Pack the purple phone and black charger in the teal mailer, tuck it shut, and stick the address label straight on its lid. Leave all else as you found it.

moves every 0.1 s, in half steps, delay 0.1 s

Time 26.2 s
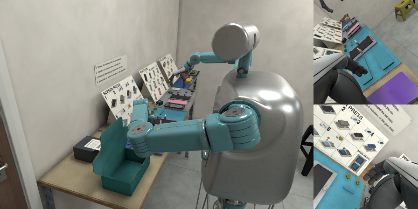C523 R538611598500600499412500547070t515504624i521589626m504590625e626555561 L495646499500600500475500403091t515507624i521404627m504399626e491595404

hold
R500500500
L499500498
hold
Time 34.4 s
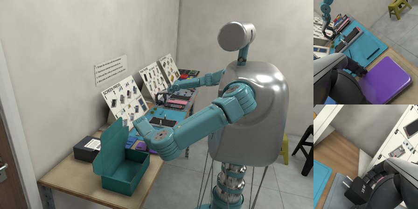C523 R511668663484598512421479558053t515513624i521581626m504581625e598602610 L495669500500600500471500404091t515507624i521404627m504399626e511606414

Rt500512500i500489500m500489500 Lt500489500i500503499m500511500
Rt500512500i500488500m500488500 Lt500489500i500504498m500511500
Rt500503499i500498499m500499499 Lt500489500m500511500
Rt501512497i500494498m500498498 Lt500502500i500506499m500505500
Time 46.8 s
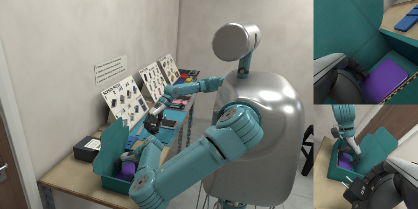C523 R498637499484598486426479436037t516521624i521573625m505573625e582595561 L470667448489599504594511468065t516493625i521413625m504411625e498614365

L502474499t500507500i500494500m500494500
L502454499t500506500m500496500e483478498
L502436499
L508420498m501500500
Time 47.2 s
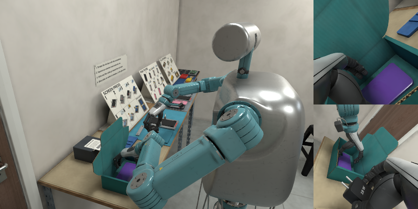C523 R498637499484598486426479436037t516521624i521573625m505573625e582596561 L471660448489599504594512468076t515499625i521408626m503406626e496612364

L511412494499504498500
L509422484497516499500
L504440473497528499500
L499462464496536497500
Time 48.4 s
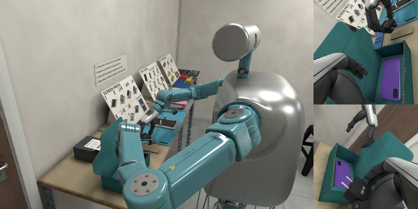C523 R487639477485598486426480436037t516521624i521573625m505573625e566604551 L470635425497600502536503407077t515500625i521407626m504406626e498585333

R453504405 L480480463497562499500
R453506405 L478478471500562500500
R453508409 L476478481501562502500
R461524428 L471478488500564504500
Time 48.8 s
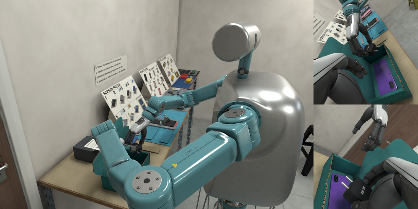C523 R477640457485598486426480436037t516521624i521573625m505573625e550610535 L465630418498600502492502400077t515500625i521407626m504406626e498582331

R471542450 L468476495500564504500
R485556476 L465474503501562506500
R494562494e508518489 L463474507504562507500e461488567
R498564501 L462474509504562507500
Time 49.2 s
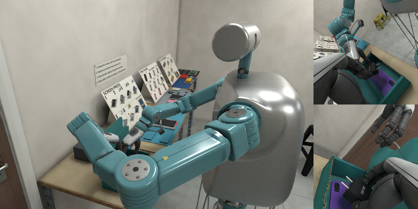C523 R472650448485598487426480436037t516521624i521573625m505573625e544613524 L458625417495600506448502414077t515500625i521407626m504406626e492582341

R499562503 L458474511502560508500
R501550502 L457474512502560508500
R501536502 L455476513502556508500
R500526500 L461488512501538506500
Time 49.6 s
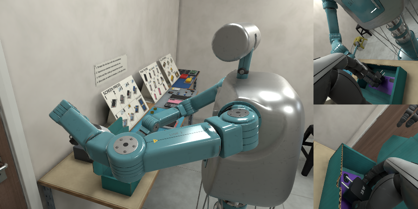C523 R471661448485598486426479436037t516521624i521573625m505573625e546617522 L449619419495599511416502445077t515500625i521407626m504406626e484579358

R500520500 L473500510500516504500
L486506503499504503500
L494502501
hold
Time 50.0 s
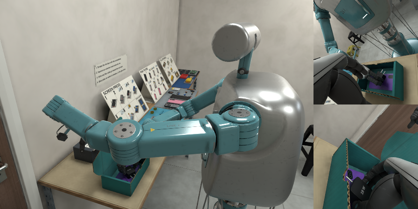C523 R471665448484598486426479436037t516521624i521573625m505573625e547619521 L445619421494599513410501456077t515500625i521407626m504406626e482576370

hold
R500500500t501519495i499488497m500493498 Lt500498500i500502500m500503500
Rt500507499i500496499m500498499 Lt500492500i500507500m500508500
Rt500499500i500501500m500501500 Lt500489500i500511500m500512500
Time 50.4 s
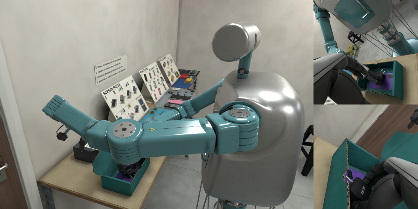C523 R471665448484598486426479436037t516521624i521573625m505573625e547619521 L444619421494599513410500456075t515499625i521408626m504408626e482576371

Rt500499500i500501500m500501500 Lt500489500i500511500m500512500
Rt500499500i500502500m500502500 Lt500499500i501500500m499500500
Rt500498500i500502500m500502500 Lt500494500i500504500m500502500
Rt500495500i500505500m500505500 Lt499500500i500503500m500503500
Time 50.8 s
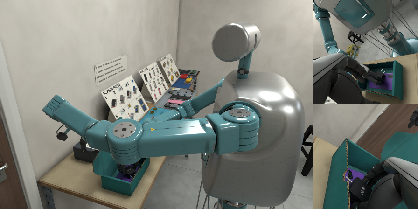C523 R471665448484598486426479436042t515518624i521575625m505575625e547619521 L444619421494599513410500456057t516489625i521417626m504417626e482576371

Lt500497500m500505500
Rt500497500i500502500 Lt500498500m500501500
Rm499500500 Lt501487498i500508499m500503499
Lt500499500i500502500m500501500
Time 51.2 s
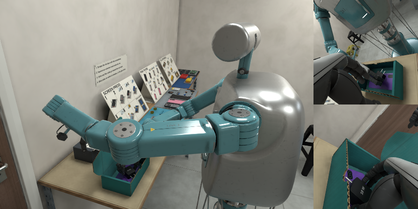C523 R471665448484598486426479436050t515514624i521579625m505580625e547619521 L444619421494599513410500456049t515485625i521421626m504421626e482576371

Lt500497500i500503500m500503500
Lt499504500i500497500m500500501
Lt500502500m500499500
R500498500 Lm500499500
hold
R500496500
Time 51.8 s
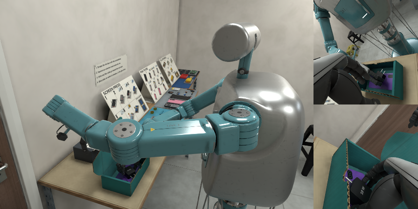C523 R471664448484598486426479436050t515514624i521579625m504579625e547618521 L444619421494599513410500456045t515483624i521423625m504422626e482576371

R500484500
R502468499
R504448498
R506432499500498500500
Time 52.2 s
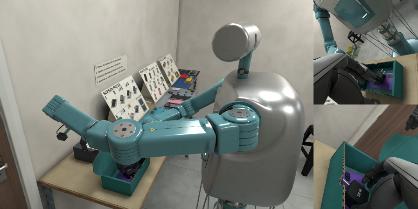C523 R471662448484598486426479436050t515514624i521579625m504579625e547618522 L444619421494599513410500456046t515484624i521423625m504422626e482576371

R514416504502494499500
R520410512504488498500
R528430530507476496500
R530456552511462494500
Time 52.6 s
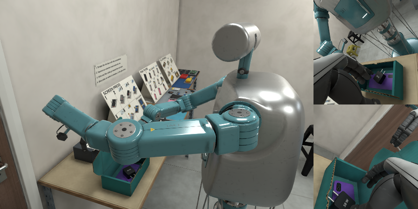C523 R474644449485598487429480433050t515514624i521579625m504579625e544611527 L444619421494599513410500456046t515484624i521423625m504422626e482576371

R534468571513450491500
R537470580513444491500
R534470579514440492500
R525468575513440495500
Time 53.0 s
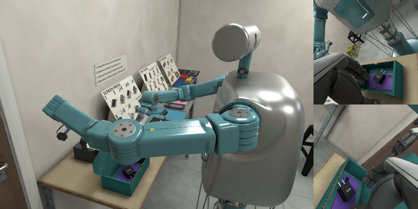C523 R481637460492599492449489414050t515514624i521579625m504579625e545600538 L444619421494599513410500456046t515484624i521423625m504422626e482576371

R504464566511438499500
R483462557508438502500
R461458546506438506500
R445456537501440511500
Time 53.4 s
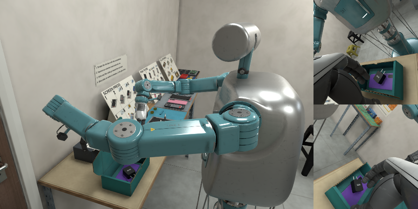C523 R484629477495600498497498400050t515514624i521579625m504579625e542593539 L444619421494599513410500456046t515484624i521423625m504422626e482576371

R433456532499442512500
R433460527499446512500
R449476519500464509500
R467496511500486504500
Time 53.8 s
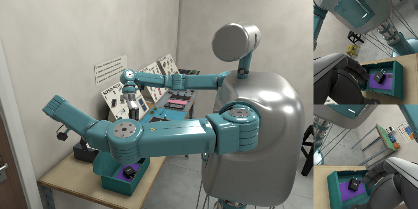C523 R471619484489599494538499408050t515514624i521579625m504579625e530582526 L444619421494599512410500456046t515484624i521423625m504422626e482576371

R483504507
hold
hold
hold
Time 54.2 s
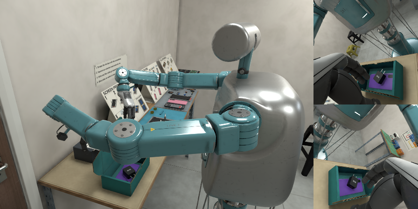C523 R466619485488599493544500410050t515514624i521579625m504579625e526579520 L444619421494599513410500456046t515484624i521423625m504422626e482576371

R500512500t500505500i500495500m500495500 L500512500t500495500i500505500m500506500
R501526502 L502526499
R501536502t500505500i500495500m500495500 L500536500t500495500i500505500m500506500
R500540500t500504500i500496500m500495500 L499538498t500496500i500504500m500506500
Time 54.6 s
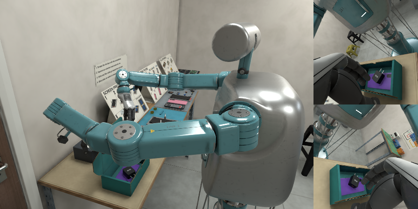C523 R466622485487599494544500410042t516518624i521575625m504575625e527580520 L444622421494599513410500456037t515480624i521427625m504428626e482577371

R499538498t500504500i500496500m500495500 L500538500t500496500i500504500m500506500
R500532500t499504500i500496500m500495500 L500534500t500496500i500504500m500506500
R500524500t499504500i500496500m500495500 L500524500t500496500i500504500m500506500
R500516500t500504500i500496500m500495500 L500514500t500496500i500504500m500506500
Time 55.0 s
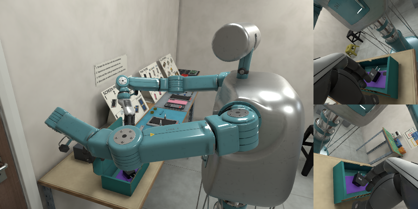C523 R466630485488599494544500410032t515522624i521570625m504569625e527584519 L444630421494599513410500456027t516475624i521432625m504435626e482581371

R500508500t500504500i500496500m500495500 L500508500t500496500i500504500m500506499
R500504500t500504500i500496500m500495500 Lt500495500i500505500m500501499
Rt500504500i500496500m500495500 L500502500t499500500i500505500
Rt500505500i500496500m500495500 Lt500501500i500505500
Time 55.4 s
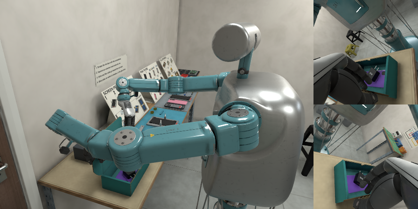C523 R466631485487599494544500410022t515527624i521565625m504562625e527585519 L444631421494599513410500456018t515471625i521437625m504438625e482582371

Rt500501500i500496500m500497500 Li500505500
Rt500499500i500496500m500500499 Li500505500
Ri500495500m500501499 Li500505500
Ri500495500 Li500505500
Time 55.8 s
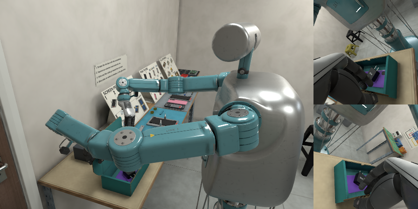C523 R466631485487599494544500410018t515527625i521560625m504561625e527585519 L444631421494599513410500456017t515473625i521443625m504438625e482582371

Ri500495500 Li500505500
Ri500495500 Lt501492499i500503499m500501500
R504500498500502500500i500495500 L504500498500498500500t501484496i500507496m500505499
R507500496500504500500t501506499i499497499m500499500 L508500498500496500500t501483495i499507496
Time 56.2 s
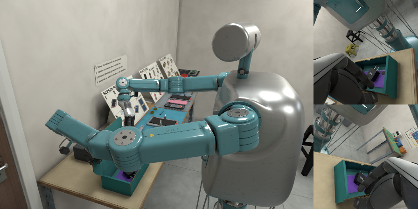C523 R466631485487599494544500410016t515527625i521555626m504562625e527585519 L444631421494599513410500456013t515472625i521448625m504438625e482582371

R511500494500506500500t502517496i499492497m500495499e512504523 L512500498500494500500i499506497m500507497e503498476
R513500491500508500500t503525492i499488494m501492497 L516500500500490500500t502487496i499506498m500508497
R516500487501514497500t501517495i499492496m501494498 L520498503497486499500t502485495i500508497m500508497
R516500482502518495500t501515495i499493496m500493497 L522500504495482496500t502482494i500509496m500507497
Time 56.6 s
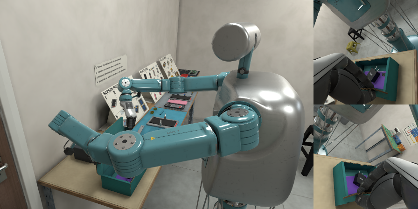C523 R469631484487599495539500408003t516535623i521547623m504559625e529586523 L447631421493599511413500451003t515465623i520452623m504441624e483582366

R514498479501524493500t501517493i499492496 L523498508494476494500t503479492i499510495m501507497
R510498476500530491500t502520492i500491495m500494497 L522498511494470494500i499509495m501506497
R507498476501534493500m500496498 L519498515495466496500t502478491i499512494m500505498
R506498477501538493500t502521492i498487494m500496499 L518500516495462496500i500514494m500503500
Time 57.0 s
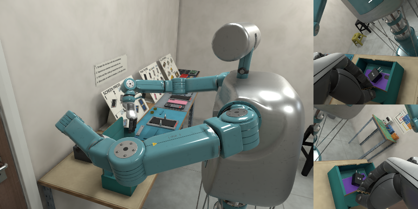C523 R472631480492600498520500402000t516536623i522548623m504555623e532589527 L452631422495600506424500435000t516464623i521453623m505446622e485583360

R503498476499538494500t501521492 L516500516497462495500t502478491
R501498477499538494500 L516500516497462495500
R498498479499538494500i497485493 L512500518497462495500e509498475
R496500480500538496500e507500512 L510500519500462496500e506496478
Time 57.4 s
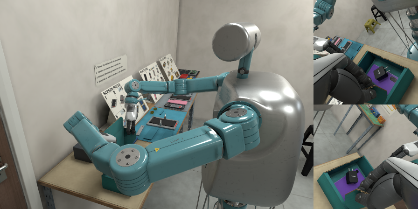C523 R473631476497600500493500400000t517536623i522548624m504553623e535591531 L455631424497600501445499417000t516465623i522453624m505448623e487584354

R496500480498538496500e507498512 L509500520500462496500
R493500479498536496500 L508500519500464496500t501477491m500502499
R492500481498532496500t500522491m501498499 L505500518498468496500
R492500486499526498500 L504500516499476498500
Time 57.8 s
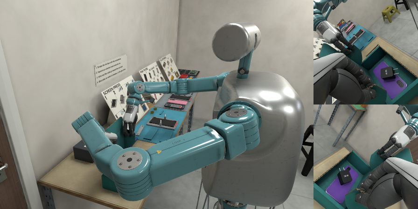C523 R472631472500600500466500406000t517536623i521548624m504551622e537591533 L456631428500600500469500405000t517465624i522453624m505449622e488584350

R495500491498514501500 L503500510502486499500
hold
R499500498
R499500498500500500500
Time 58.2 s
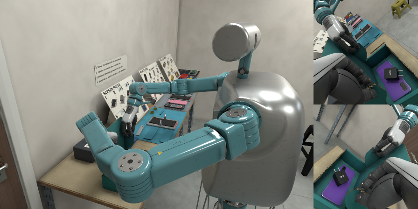C523 R471631471500600500457500409000t517536623i521548624m505550622e537591533 L457631429500600500478500402000t517465624i522453624m505450622e489584348

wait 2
R504504495504500507500 L506504503502500508500
R511508492507500517500 L515508503504500516500
R521514489509498525500 L524514498507502526500
R527518487511498533500t499521491 L530518493511502533500
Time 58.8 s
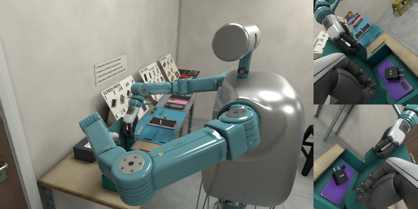C523 R472632470495600502457500410000t517536623i521548624m505550621e539592535 L458632430495600502478500402000t517465624i522453624m505450622e490584346

R530522488513498536500 L531522490513502536500
R530526488513498536500 L532526492513502536500t499478491i497515492
R528528489512500535500 L529530491512500535500
R526530488512500535500 L527532492512502535500
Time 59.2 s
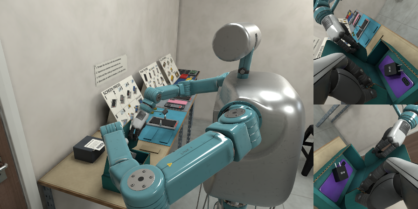C523 R478635468470595510458497409000t517536623i521548624m505550621e546596541 L464635428470595510478503403000t517465624i522453624m505450622e497585335

R524532489515498535500 L525532491513504536500
R523534492515496535500 L523534492511504537500
R522536495516494534500 L520536491509506538500
R520536498519492535500 L518538490507508537500
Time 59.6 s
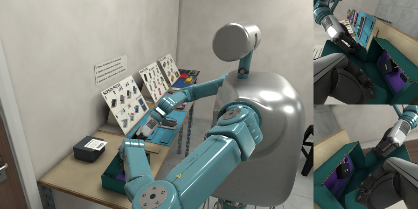C523 R482640467450585518459495409000t517536623i521548624m505550621e553604542 L468640426450585517476505403000t517465624i521453624m505450622e505589327

R516536500520490532500 L515536490504510537500
R514536501521490530500 L512536489501510536500
R513532502521492525500 L509532491500510534500
R508526502517494523500 L505526493501508527500
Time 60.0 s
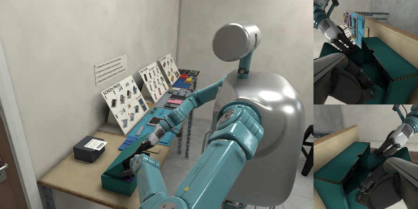C523 R486647467428565524466498406000t517536623i521548624m505550621e561613542 L471647424428566524469501405000t516465624i521453624m505450622e512595323

R504516503509496513500 L503516496500504516500
R501508502505498504500 L500508500
Rt499521492i498484492
hold
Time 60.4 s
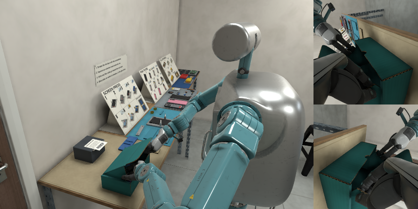C523 R487650467421556527469502405000t516536623i521548624m505550622e565616541 L472650423422556527466497406000t516465624i521453624m505450622e516599321

Lt499484494i499512494
Lt500494498i499504498
L500502500t500501500i501500500m500499500
L500500500t501501500i503499500m500498500
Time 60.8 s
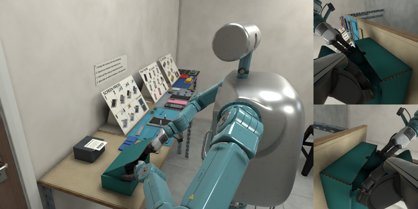C523 R487650467421556527469502405000t516536623i520548624m505550622e565616541 L472650423422556527465497406000t515465624i518452624m505450622e516599321

L504498498t501501500i501498500m500497500
L514496492500498496500t501501500i501497500m500497501
L527492483501496490500t500505499i501492500m500494501
Rt499520492i499483491m500499500 L540486469502496483500t499510500i501483501m500487502
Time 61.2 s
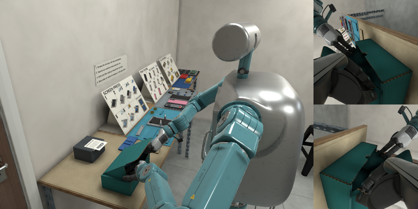C523 R487650467421556527469502405000t516536623i520548624m505550622e565616541 L473650422422557527466497406004t516468624i521450624m505447622e517599321

L541482453502494478500t499514500i500479501m500481502
L516486428498496479500t499517501i500478501m500481502
L488492411494498481500t500518500i500480500m500480501
L474494423496496480500t500518500i500481500m500481500
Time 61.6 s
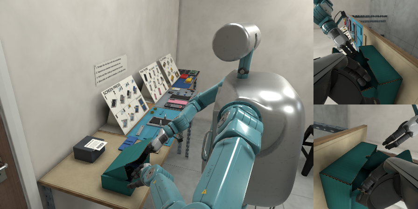C523 R487650467421556527469502405000t516536623i521548624m505550622e564616541 L480647410431568524469502405044t515485624i521425625m505426625e521587313

L471494447499492478500t500518500i500482500m500481500
L473494467501488477500t500514500i500485500m500485500
L475496484502482474500t500507500
L477498499503478471500
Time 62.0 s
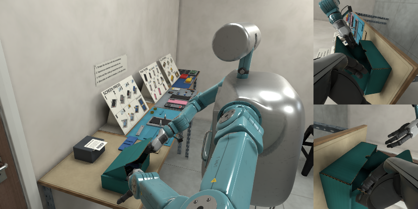C523 R487650467421556527469502405000t516536623i521548624m505550622e565616541 L475646399440577520475505403084t515504624i521404626m504405625e524576310

L477496508503478469500
L476496511505476468500
L472496515506470460500
L467496518506466456500e463514524
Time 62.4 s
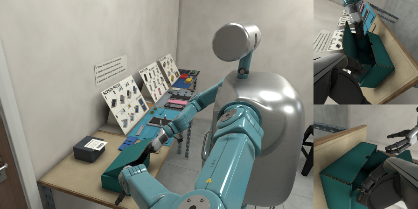C523 R487650467421556527469502405000t516536623i521548624m505550622e565616541 L471646400459590513496513401090t515506624i522400625m504401625e521578312

L463496520507462453500
L460496519508462452500
L462496518507462451500
Rt498519492m500498499 L463496520506462451500
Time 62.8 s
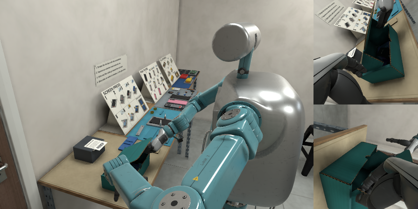C523 R487650467421556527469502405000t516536623i521548624m505550622e564616541 L465645404485598511524514404090t515506624i522400625m504401625e513582317

L463498520507462453500
L462500518508462452500
L461500516508462452500
L461500516507462453500
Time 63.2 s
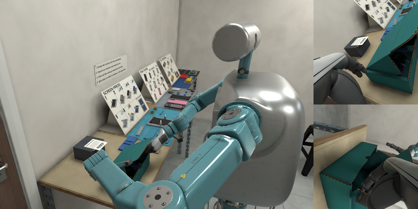C523 R487650467421556527469502405000t515536623i521548624m505550622e564616541 L457645409522596518556503417090t515506624i522400625m504401625e505585325

L464502517507462453500
L466502516507462453500
L466502516507462453500
L466502516507462453500
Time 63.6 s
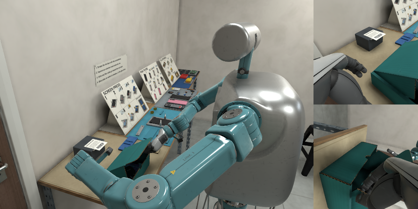C523 R487650467421556527469502405000t515536623i521548624m505550622e564616541 L451644413547582532575483436090t515506624i522400625m504401625e499589333

L466504516507462453500
L467504515507462451500
L467504515507462451500
L468504517507462453500e481504540
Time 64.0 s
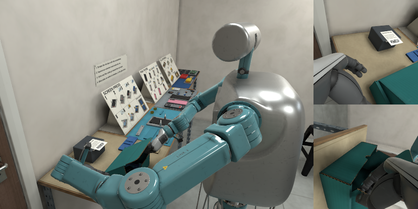C523 R487650467421556527469502405000t515536623i521548624m505550622e564616541 L444644417561560552579457456090t515506624i522400625m504401625e494592342

L471504518507462453500
L478506526507462455500
L489510542508466457500
L505514559507472467500
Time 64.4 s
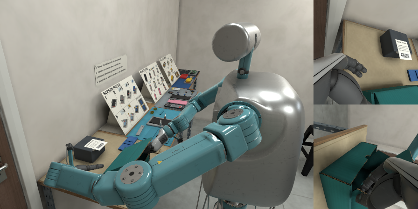C523 R487650467421556527469503405000t515536623i521548624m505550622e564616541 L439644422561535571569433474090t515506624i522400625m504401625e491594350

L525516571506486485500
L542516568504496500500
L546516552506502506500
L547514532505502509500
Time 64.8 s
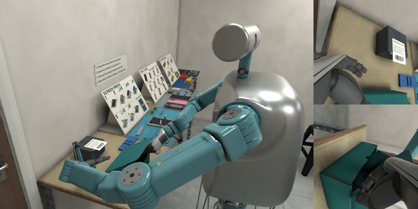C523 R487650467421556527469502405000t515536623i521548624m505550622e564616541 L445647437557526578565427477090t515506624i522400625m504401625e491598354

L541514512505502509500
L534512500506502506500e513502473
L525508496505502504500e511500478
L519504497502502504500
